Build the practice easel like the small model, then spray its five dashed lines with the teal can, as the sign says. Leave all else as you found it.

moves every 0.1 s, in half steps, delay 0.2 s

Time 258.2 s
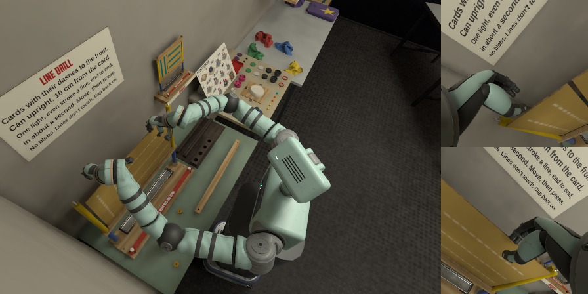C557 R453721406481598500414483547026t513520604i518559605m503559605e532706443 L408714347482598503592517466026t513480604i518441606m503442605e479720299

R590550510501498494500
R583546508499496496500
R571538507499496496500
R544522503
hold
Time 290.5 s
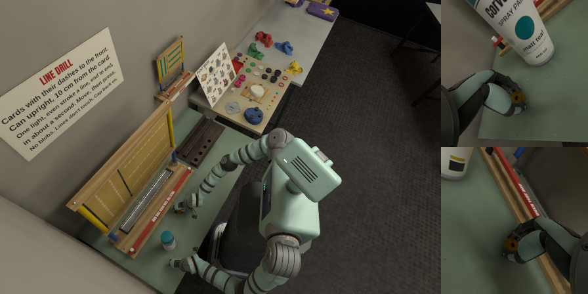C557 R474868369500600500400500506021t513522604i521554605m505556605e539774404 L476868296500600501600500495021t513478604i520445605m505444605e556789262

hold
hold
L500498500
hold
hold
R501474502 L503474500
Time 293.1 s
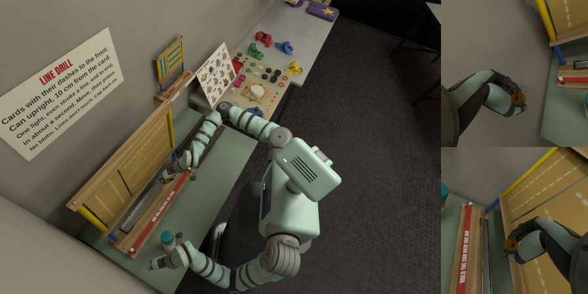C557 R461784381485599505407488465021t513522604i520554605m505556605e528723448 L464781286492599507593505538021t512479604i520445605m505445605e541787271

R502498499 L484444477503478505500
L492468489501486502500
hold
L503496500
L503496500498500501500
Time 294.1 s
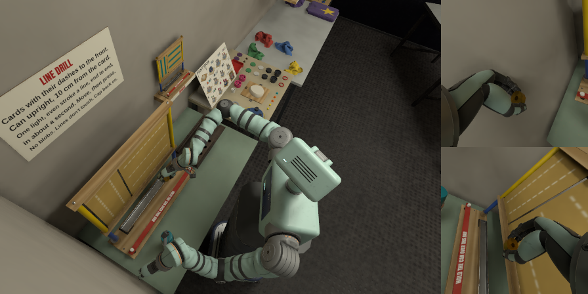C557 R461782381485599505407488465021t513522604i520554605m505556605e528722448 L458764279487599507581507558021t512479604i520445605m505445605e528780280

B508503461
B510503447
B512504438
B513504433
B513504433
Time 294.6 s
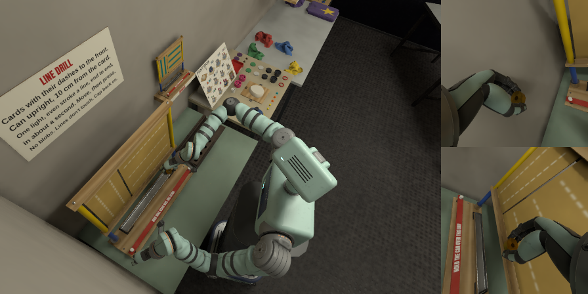C557 R463782394486599506404488475021t513521604i520554605m505555605e537722453 L448764293488599509587507548021t512479604i520445605m505445605e518780286

Lt500482494i499509497m501509497 B512504438
B510503446
B508502459
B505502474
hold
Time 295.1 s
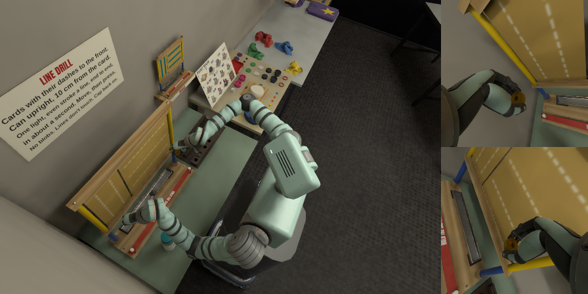C557 R472782421488599509401488499021t513521604i520554605m505555605e559722461 L434765327490599511596506526021t512479604i520446605m506444605e500780303

Lt503482495
L504496495
hold
hold
hold
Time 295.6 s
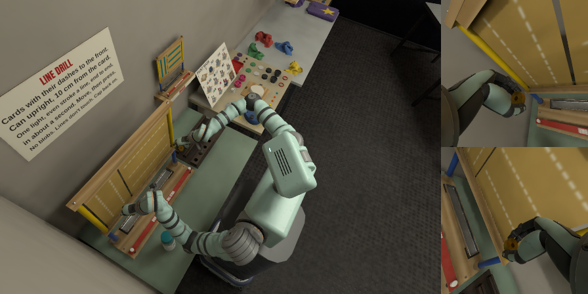C557 R475782426488599510401488503021t513521604i520554605m505555605e563722461 L432764333491599512597507522021t511479604i520446605m506444605e497780307

R497472495501494504500 L485466493503488500500
R492442489501488509500 L470434485507474503500
R488420486502482510500 L465420481507468503500
R488406489502480510500 L463416479507466503500t503481495
R492398499504480509500 L461416479508466504500
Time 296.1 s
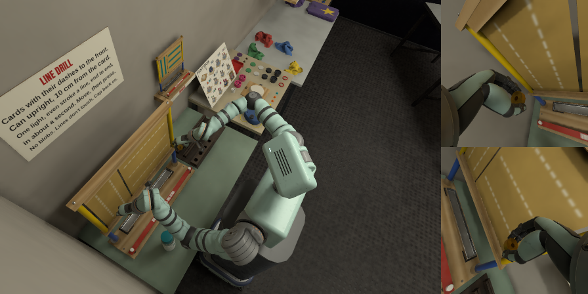C557 R473776425484598510401485499021t513521604i520554605m505555605e563719462 L428758332489598513595506531021t512479604i520446605m506444605e494776313

R499396508506482508500 L461416479508466504500e451432527
R505398518507484503500 L463416479507464503500e451428520
R511400526507486500500 L463416479507464503500e454424518
R514404534509488499500 L461416479506466505500e459422514
R515406539508490497500 L462416480506466505500e465416517
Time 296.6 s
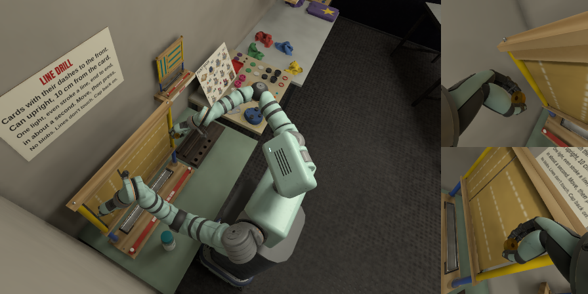C557 R471750426476596511404478481021t513521604i520554605m505555605e567704463 L417736327483597516580504560021t513479604i520445605m506444605e481757324

R508404539508490497500 L462416480508466504500e472410519
R502404538507490500500 L461420483508468504500e477410516
R491406536506488501500 L458434488505472504500
R480410534504488502500 L453454496505476504500
R467432530502490503500 L455482505502486503500
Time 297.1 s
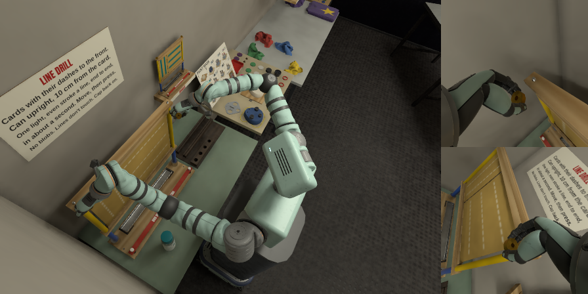C557 R473724437476596515407481469021t513521604i520554605m505555605e574691463 L405714322475596516557501582021t513479604i520445605m506444605e472733329

R461458528501494502500 L464506511t503481494m499510496
R461486525501498502500 L477514509
R468506517 L489514505
R481514511 L498506501
R495512506
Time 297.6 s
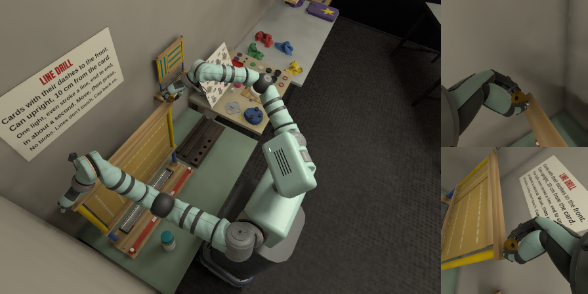C557 R464709446473595515410481462021t513521604i520554605m505555605e566690459 L394711323473595515547500588021t513479604i520445605m506444605e469723327

R501506502
hold
hold
hold
Rt501519494
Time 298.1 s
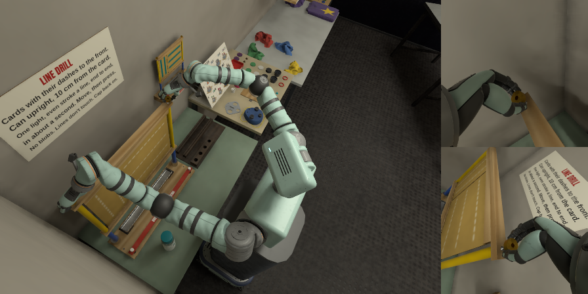C557 R460712448473595515410480462021t513521604i520554605m505555605e563692458 L394712324472595515547500588021t514479604i520445605m506444605e469724326

hold
hold
R505496497 L504496499
hold
hold
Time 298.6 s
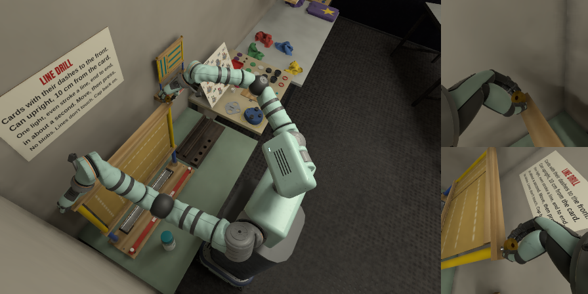C557 R460712448473595515410480462021t513521604i520554605m505555605e563692458 L394712324472595515547500588021t514479604i520445605m506444605e469724326

hold
R506498498498500501500 L503496500500500503500
R508500497497498502500 L504498502
R505504497 L506502501
R503506498498500501500 L506506501
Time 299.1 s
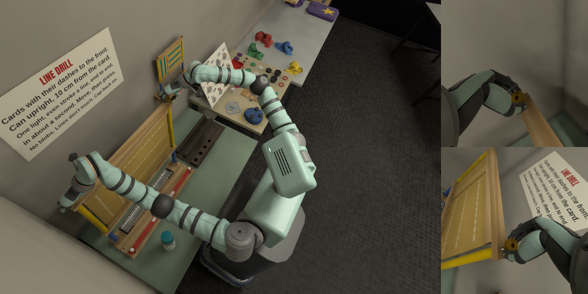C557 R461712447472595514410479462021t513521604i520554605m505555605e564692459 L394712324471595515547501588021t514479604i520445605m506444605e469724326

R502506499 L503506500t500482494
R502504499 L502504499
R500500500 L499500498
R498498501499500498500 L497498500
R497500502498500497500 L497498502499500498500
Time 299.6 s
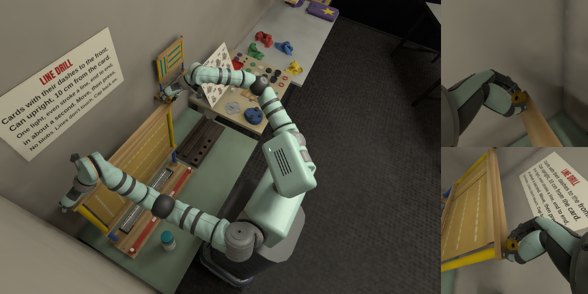C557 R461714447471595513410478462021t512521604i520554605m505555605e564693459 L394714325471595514547501588021t513479604i520445605m506444605e469726327

R496500501497500492500 L497498502495500493500
R495500503492500481500 L497498502490500482500
R495500503486500473500 L497498502486500473500
R497500500487500475500 L498498501486500473500
R499498498488500479500 L498498501488500479500t503482495i498510497m500507498
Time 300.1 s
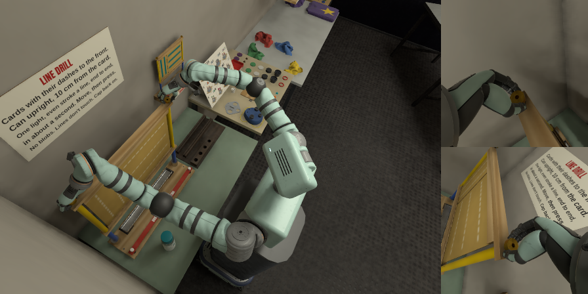C557 R459715448482598508408486463020t512522604i520554605m505556605e560693457 L392715325480598509547501588019t512477604i520445605m505447604e468721326

R502498499491500484500 L500496500491500484500
R503498498494500487500 L503496498494500487500
R504498499
hold
R504498499500500500500
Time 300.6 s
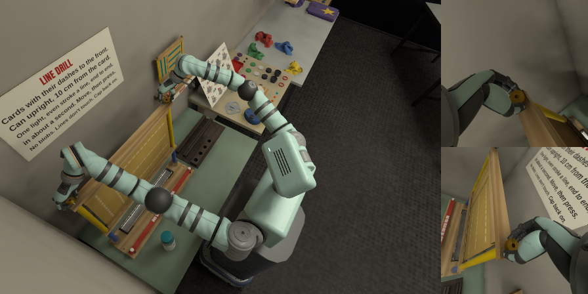C557 R459715448499600498407498463020t512522604i520554605m505556605e550692449 L392715325498600500547501588018t512477604i520445605m506447605e468706325

hold
hold
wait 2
L508498497
L510498498t504482494
hold
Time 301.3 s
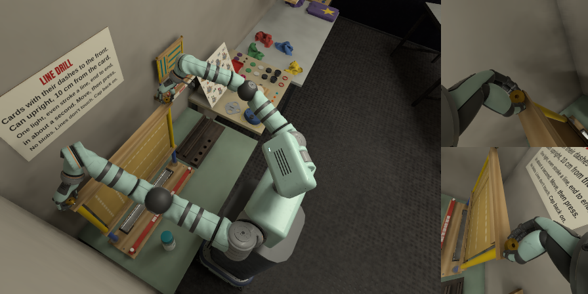C557 R459715448499600498407498463020t512522604i520554605m505556605e550692449 L392715325498600500547501588018t512477604i520445605m506447605e468706325

hold
hold
L506498498506500508500
L506498498511500516500
L507498495515500519500
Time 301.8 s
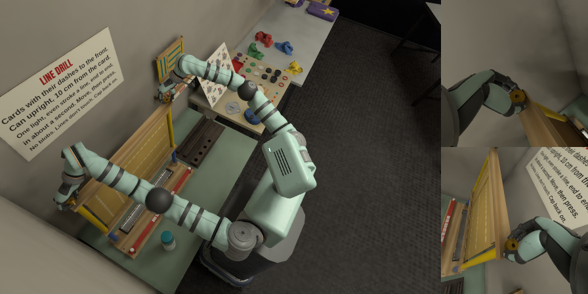C557 R459715448499600498407498463020t512522604i520554605m505556605e550692449 L392715325497600500547501588018t514477604i520445605m506448605e468707325

L508498497517500520500
R503498498 L508498497517500520500
L508498497517500520500
L507498495518500522500e503546490
L507500495518500522500
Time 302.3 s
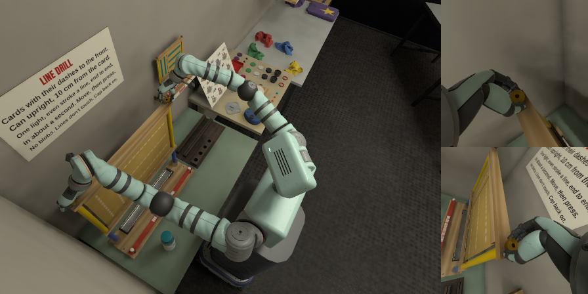C557 R459715448499600498407498463020t512522604i520553605m505556605e550692449 L393715325478596516548497588018t514477604i520445605m506448605e469721327

L505500497517500520500
L505500497515500519500
L503502498513500515500
L504502499510500515500t500483495i499511497m499506498
L503502500508500511500
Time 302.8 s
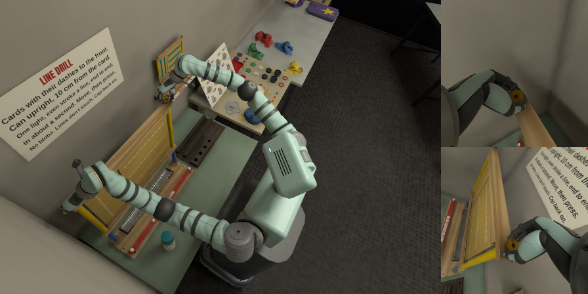C557 R459715448499600498407498463020t512522604i520554605m505556605e550692449 L393715325460587530549493587017t515477604i520445605m506448604e470732326

L502502499506500505500
L500504497504500502500
hold
L500502500
hold
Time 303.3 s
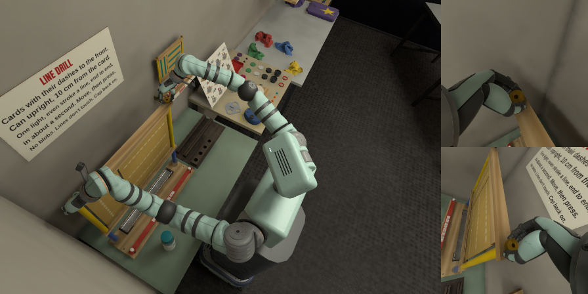C557 R459715448499600498407498463020t512522604i520554605m505556605e550692449 L393715325453581535550491586017t513477604i521446605m505449604e471737325

L500502500499500498500
L500500500495500493500
L503500500494500487500
L500500500491500484500
L498498501491500484500
L500498500491500484500
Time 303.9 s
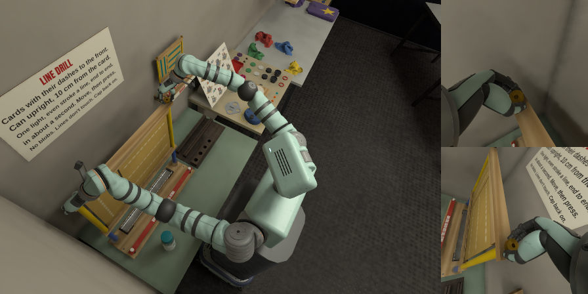C557 R459715448499600498407498463020t512522604i520553605m505556605e550692449 L394715325458585532549491587017t513477604i521446605m505448604e471735326

L501498502492500486500
hold
hold
Rt503519495m501490496
hold
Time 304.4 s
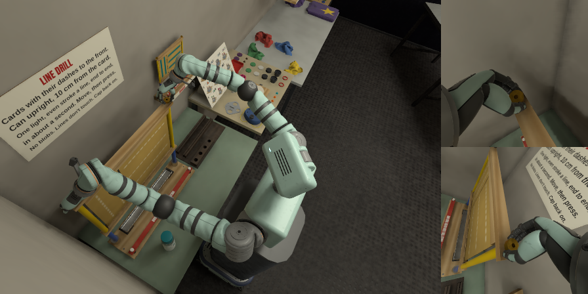C557 R459715448499600498407498463020t512521604i520553605m505556605e550692449 L393715325468591527548491587017t513477604i521446605m505448604e470728327

Lt501486496i498507498m500504499
L502500499t500495499i499503499m500501499
Lt500501500i500499500m500499500
Lt500501500
Lt500502500i500498500m500498501
Lt500502500i500498500m500497501
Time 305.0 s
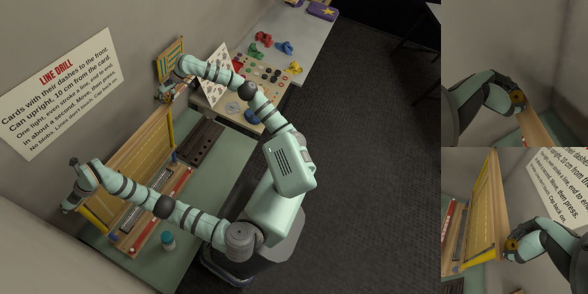C557 R459715448499600498407498463020t513521605i520553605m506555605e550692449 L393715325468591527548491587019t513478604i520445605m505448604e470728327

Lt500505500i500494500m500491501
Lt500508500i500491500m500485501
Lt500506500m500483501
Lm500484501
Lm500487501
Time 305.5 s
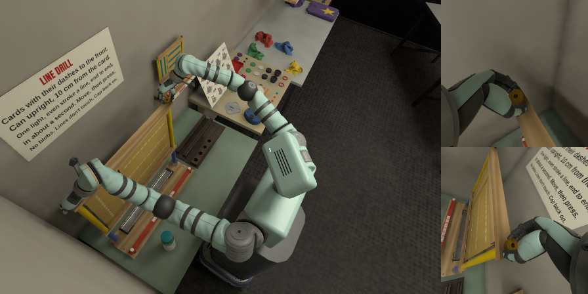C557 R459715448499600498407498463020t513521605i520553605m506555605e550692449 L393715325468591527548491587029t513483604i520439605m505443604e470728327

hold
L500498497499500498500m500500501
L500494497493502490500m500506501
L500494500485502481500m500507500
L500492500481500479500m500505500
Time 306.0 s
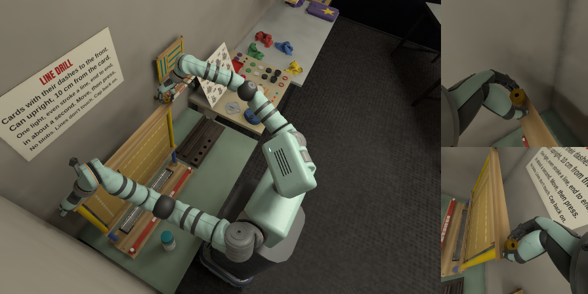C557 R459715448499600498407499463020t513521605i520553605m506555605e550692449 L393716325468591527548491587043t512487604i520435605m505427605e470728327

L500492500482500478500
L498494501483500480500
L497494500482502481500
L499494498481502479500
L500494500483500480500
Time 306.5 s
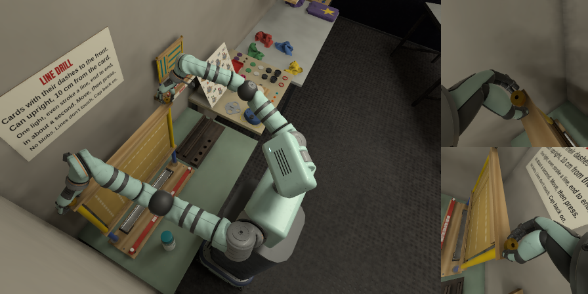C557 R459715448499600498407498463020t513521605i520553605m506555605e550692449 L393715325487598512547496588040t513487604i520435605m505434605e468716326

L503496498490500490500
L505498497
hold
hold
Lt500498500i500503500m500503500
